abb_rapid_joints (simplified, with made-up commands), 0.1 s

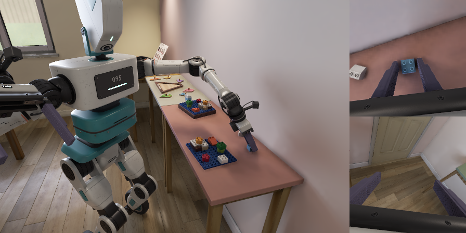R joints -18 69 78 143 -94 99 13, 357 -409 318, 82 -7 -56, 14 -94 31, 128. L joints 95 29 -113 71 -110 68 86, 670 291 25, 40 30 -87, 60 -80 0, 45. Torso joints 293. Base. Camera 775 -547 554, -48 76 -44, 85 53 0
T_ROB_R: MoveAbsJ [-17.9,69.4,78.0,143.1,-93.9,98.6,13.0], v10, fine, tool0;
T_ROB_R: g_MoveTo 128.0;
T_ROB_L: MoveAbsJ [95.1,29.4,-112.6,70.5,-110.3,67.6,86.3], v10, fine, tool0;
T_ROB_L: g_MoveTo 45.3;
Set_torso [292.6];
Set_base [0.0,0.0,0.0];

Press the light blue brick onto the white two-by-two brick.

T_ROB_L: MoveAbsJ [94.9,29.4,-112.6,70.6,-110.5,67.4,86.5], v30, fine, tool0;
T_ROB_L: g_MoveTo 17.3;
Set_base [0.2,0.0,0.0];
